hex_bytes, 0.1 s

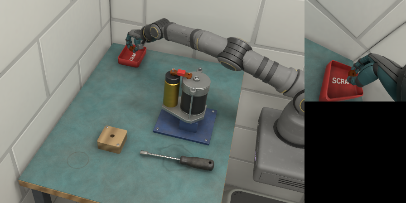R -47 844 1295, -16 97 20, -63 -26 73, 17, tips 13 24 104, 18 53 105, 4 55 104. Base. Camera 901, 3 66 75, 100 -4 0

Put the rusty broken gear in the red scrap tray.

7FA7FA7FF800800800F7B800800800800800800800800800800800800
